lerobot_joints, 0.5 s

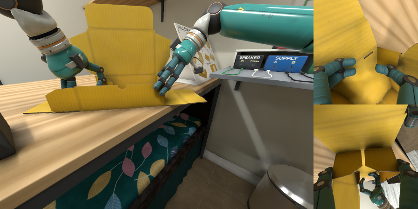R joints 75 51 -40 92 -81 72 50, 542 -58 891, -1 67 -74, -100 4 5, 126, tips 0 -82 142, 12 77 146, -12 79 143. L joints 100 70 -83 116 -115 57 50, 553 146 860, 44 -20 -88, 76 -43 48, 39, tips 0 28 129, 12 -28 131, -12 -27 130. Torso joints 414. Base. Head -7 25. Camera 191 -11 977, 90 -11 -42, -12 -99 0
{"right_j1.pos": 75.2, "right_j2.pos": 51.3, "right_j3.pos": -40.0, "right_j4.pos": 91.5, "right_j5.pos": -80.9, "right_j6.pos": 72.4, "right_j7.pos": 49.6, "right_grip.pos": 100, "right_thumb_x.pos": 0.0, "right_thumb_y.pos": -82.4, "right_thumb_z.pos": 141.6, "right_index_x.pos": 11.5, "right_index_y.pos": 76.9, "right_index_z.pos": 145.9, "right_middle_x.pos": -11.5, "right_middle_y.pos": 78.5, "right_middle_z.pos": 143.4, "left_j1.pos": 100.5, "left_j2.pos": 69.6, "left_j3.pos": -83.3, "left_j4.pos": 115.7, "left_j5.pos": -115.2, "left_j6.pos": 57.0, "left_j7.pos": 49.5, "left_grip.pos": 31, "left_thumb_x.pos": 0.0, "left_thumb_y.pos": 28.1, "left_thumb_z.pos": 128.8, "left_index_x.pos": 11.5, "left_index_y.pos": -28.0, "left_index_z.pos": 130.5, "left_middle_x.pos": -11.5, "left_middle_y.pos": -27.5, "left_middle_z.pos": 130.5, "t1.pos": 414.4, "forward.pos": 0.0, "left.pos": 0.0, "turn_left.pos": 0.0, "pan.pos": -7.0, "tilt.pos": 24.9}

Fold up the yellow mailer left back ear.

{"right_j1.pos": 75.2, "right_j2.pos": 51.1, "right_j3.pos": -40.2, "right_j4.pos": 91.1, "right_j5.pos": -80.8, "right_j6.pos": 72.5, "right_j7.pos": 49.6, "right_grip.pos": 100, "right_thumb_x.pos": 0.0, "right_thumb_y.pos": -72.7, "right_thumb_z.pos": 146.0, "right_index_x.pos": 11.5, "right_index_y.pos": 67.6, "right_index_z.pos": 149.1, "right_middle_x.pos": -11.5, "right_middle_y.pos": 77.2, "right_middle_z.pos": 143.9, "left_j1.pos": 103.3, "left_j2.pos": 72.4, "left_j3.pos": -80.4, "left_j4.pos": 119.2, "left_j5.pos": -110.0, "left_j6.pos": 58.3, "left_j7.pos": 45.7, "left_grip.pos": 32, "left_thumb_x.pos": 0.0, "left_thumb_y.pos": 30.2, "left_thumb_z.pos": 129.8, "left_index_x.pos": 11.5, "left_index_y.pos": -28.1, "left_index_z.pos": 130.8, "left_middle_x.pos": -11.5, "left_middle_y.pos": -27.8, "left_middle_z.pos": 130.6, "t1.pos": 414.8, "forward.pos": 0.1, "left.pos": 0.0, "turn_left.pos": 0.0, "pan.pos": -7.1, "tilt.pos": 24.9}
